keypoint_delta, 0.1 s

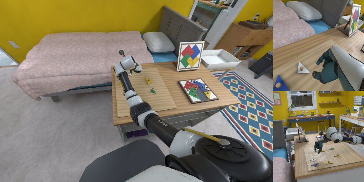R -4 505 605, -22 94 28, 77 -1 64, 11, tips 15 28 125, 15 65 126, 7 43 74, -10 41 66, -21 39 60. Base. Camera 579, 4 79 62, 100 -5 0

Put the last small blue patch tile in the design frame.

R443503513492498497480498496t500500500i500500500m500500500r500500500l500500500 B500500500
